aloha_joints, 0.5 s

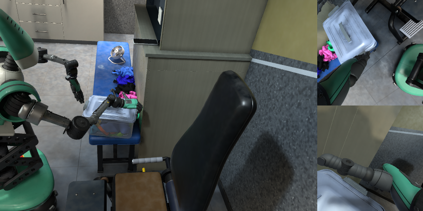R joints 80 30 -69 75 -3 -56 91, 803 -174 217, 52 0 -85, 79 -37 48, 37, tips 122 1 32, 21 50 123, 3 55 124, -11 46 114, -26 46 102. L joints 93 38 -72 117 80 -103 45, 427 81 273, -54 30 -79, -68 39 62, 29, tips 55 -104 74, 26 -142 99, 5 -154 102, -18 -145 97, -39 -120 88. Torso joints 68. Base. Camera 45 -1360 1300, 50 64 -59, 83 -55 11
[1.627, 0.668, -1.249, 2.039, 1.391, -1.791, 0.789, 0.30, 0.055, -0.104, 0.074, 0.026, -0.142, 0.099, 0.005, -0.154, 0.102, -0.018, -0.145, 0.097, -0.039, -0.120, 0.088, 1.397, 0.525, -1.199, 1.314, -0.050, -0.980, 1.590, 0.38, 0.122, 0.001, 0.032, 0.021, 0.050, 0.123, 0.003, 0.055, 0.124, -0.011, 0.046, 0.114, -0.026, 0.046, 0.102, 0.068, 0.000, 0.000, 0.000]

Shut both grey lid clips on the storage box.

[1.726, 0.839, -1.257, 2.249, 1.548, -1.783, 0.864, 0.30, 0.055, -0.104, 0.075, 0.027, -0.144, 0.096, 0.005, -0.154, 0.101, -0.018, -0.145, 0.097, -0.040, -0.123, 0.085, 1.441, 0.734, -1.133, 1.596, 0.175, -1.101, 1.449, 0.35, 0.122, 0.000, 0.032, 0.021, 0.050, 0.123, 0.005, 0.048, 0.121, -0.011, 0.046, 0.115, -0.021, 0.045, 0.101, 0.068, 0.000, 0.000, 0.000]
